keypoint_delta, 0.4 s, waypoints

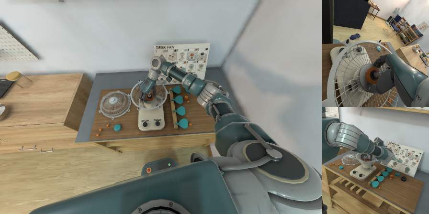R -76 583 408, 1 100 1, -74 1 -67, 64, tips 15 8 124, 24 87 125, 6 89 125, -10 40 64, -22 39 58. Base. Head -14 60. Camera 726, 0 87 49, 100 0 0

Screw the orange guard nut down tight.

R502500500496500497502500503t500500500i500498500m501497500r500500501l500500501 B500500500
